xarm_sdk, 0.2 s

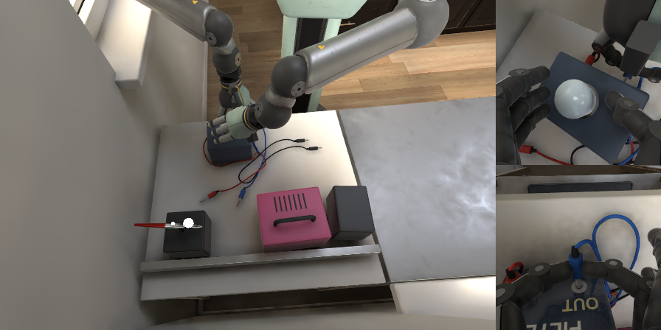R 438 -217 799, 15 9 -98, -27 96 4, 7, tips 0 -14 129, 23 77 145, 0 11 131, -23 78 145. L 522 -230 883, -30 -57 -77, -63 72 -28, 58, tips 0 38 144, 23 -38 146, 0 -38 147, -23 -38 147. Base. Camera 940 -75 1470, -46 -12 -88, -15 99 -6
right.set_servo_cartesian([437.7, -216.8, 798.8, 177.5, 9.8, -164.9])
right.set_gripper_position(48)
right.move_thumb(0.0, -14.3, 129.3)
right.move_index(23.0, 77.3, 145.2)
right.move_middle(0.0, 10.5, 131.0)
right.move_ring(-23.0, 77.6, 145.0)
left.set_servo_cartesian([521.9, -229.5, 882.7, -159.7, -35.3, -150.9])
left.set_gripper_position(392)
left.move_thumb(0.0, 38.1, 144.1)
left.move_index(23.0, -37.8, 146.3)
left.move_middle(0.0, -37.8, 146.6)
left.move_ring(-23.0, -37.9, 146.7)
base.move(0.0, 0.0, 0.0)

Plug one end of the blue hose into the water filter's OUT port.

right.set_servo_cartesian([441.9, -216.3, 798.2, 177.4, 9.8, -164.4])
right.set_gripper_position(0)
right.move_thumb(0.0, -5.3, 123.4)
right.move_index(23.0, 74.4, 146.6)
right.move_middle(0.0, -4.4, 121.0)
right.move_ring(-23.0, 74.8, 146.3)
left.set_servo_cartesian([523.1, -229.5, 871.0, -159.3, -34.8, -151.1])
left.set_gripper_position(429)
left.move_thumb(0.0, 43.2, 144.7)
left.move_index(23.0, -37.3, 146.4)
left.move_middle(0.0, -38.2, 146.7)
left.move_ring(-23.0, -38.4, 146.7)
base.move(0.1, 0.0, 0.0)
